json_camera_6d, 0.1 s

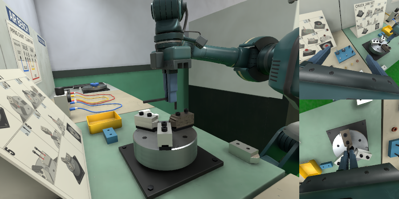R 55 -6 405, 7 97 23, 42 18 -89, 5. L 216 -84 55, -76 61 24, 21 -11 97, 110. Base. Camera 263, -6 -97 -24
{"right": {"position": [0.055, -0.006, 0.405], "rotation": [0.907, -0.156, 0.391, 0.415, 0.183, -0.891], "gripper": 0.005}, "left": {"position": [0.216, -0.084, 0.055], "rotation": [-0.620, -0.783, 0.043, 0.211, -0.114, 0.971], "gripper": 0.110}, "base": [0.000, 0.000, 0.000]}

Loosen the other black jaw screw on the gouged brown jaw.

{"right": {"position": [0.059, -0.003, 0.408], "rotation": [0.907, -0.157, 0.390, 0.416, 0.206, -0.886], "gripper": 0.000}, "left": {"position": [0.216, -0.084, 0.055], "rotation": [-0.620, -0.783, 0.043, 0.211, -0.114, 0.971], "gripper": 0.110}, "base": [0.000, 0.000, 0.000]}
